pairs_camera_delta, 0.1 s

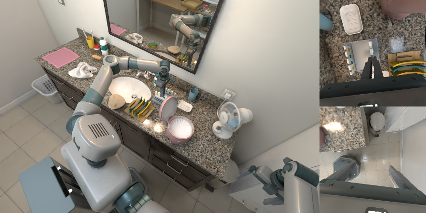R 425 377 691, -11 60 80, 67 63 -39, 128. L 23 -93 1180, -3 64 77, -53 64 -56, 7. Base. Camera 984, 10 -60 -80

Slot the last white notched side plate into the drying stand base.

R: position x=+0 y=+0 z=+0 | L: position x=-2 y=+11 z=+15 rotation rx=+0.1 ry=+0.1 rz=+0.0 grip=-7 | base forward=+0 left=+0 turn_left=+0.0
